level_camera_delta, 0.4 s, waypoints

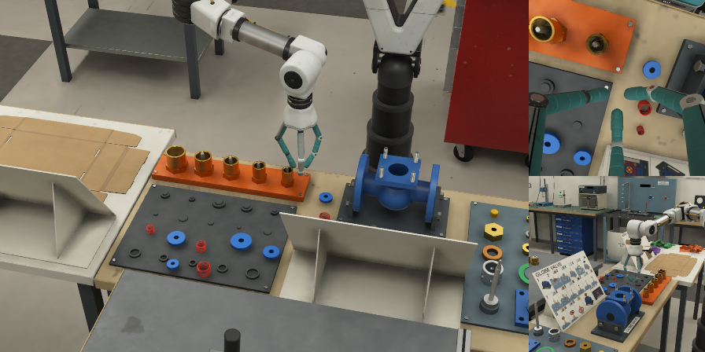R 67 1319 1592, 1 100 2, 87 0 -49, 22, tips 0 -18 199, 15 8 199, -15 9 200. Base. Camera 1445, -1 65 76, 100 2 0

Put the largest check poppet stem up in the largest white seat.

R628483402498500501501t500499501i500500500m500500500 B500500500
